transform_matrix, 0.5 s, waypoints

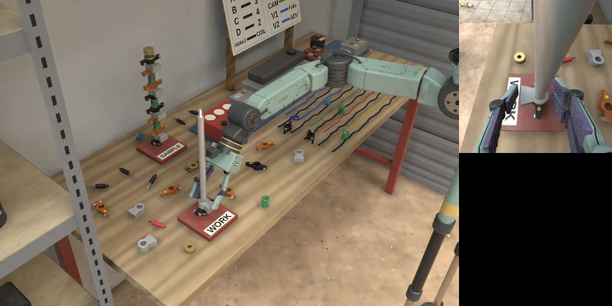R 539 644 797, -12 63 -76, 98 19 0, 57. Base. Camera -232 1190 1674, 62 -50 -61, -63 -78 0
matrix: -0.147 0.981 -0.122 0.539 0.751 0.192 0.632 0.644 0.644 0.001 -0.765 0.797; gripper: 0.057
base: 0.000 0.000 0.000

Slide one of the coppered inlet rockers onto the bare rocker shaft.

matrix: -0.148 0.981 -0.122 0.541 0.751 0.192 0.632 0.633 0.644 0.002 -0.765 0.813; gripper: 0.064
